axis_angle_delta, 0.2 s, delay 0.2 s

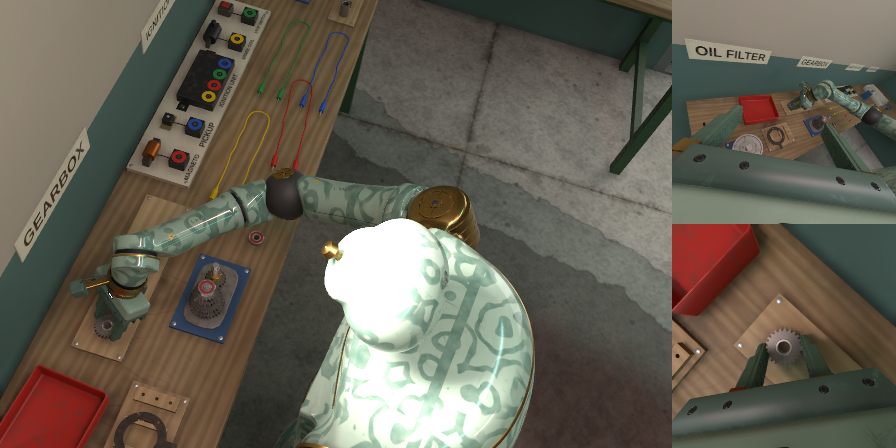R 547 34 23, 18 33 -93, 89 -45 1, 45. L 295 354 372, 73 -49 -47, -44 -87 24, 110. Base. Camera 94 458 1378, 10 -52 -85, -91 -40 14

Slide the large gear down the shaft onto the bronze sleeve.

right position: -0.4 -0.5 2.5; rotation: -0.08 -1.00 0.00 0.2; gripper: 3.4
base: 0.0 0.0 0.0
